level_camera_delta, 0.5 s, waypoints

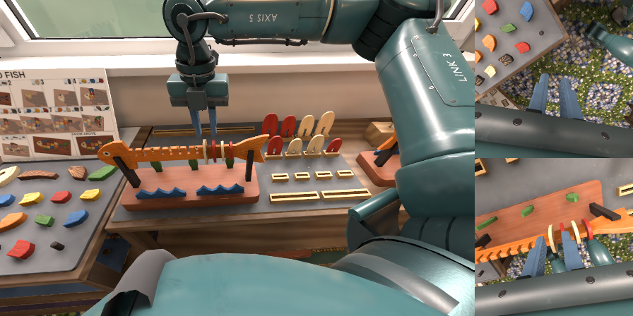R -73 241 334, 0 100 0, 100 0 1, 24. L -411 184 80, -1 100 0, 73 1 -68, 17. Base. Head -24 45. Camera 1174, 0 71 71, 100 0 0

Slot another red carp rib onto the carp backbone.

R642491543500556500502 L500500500 B500500500 E500500
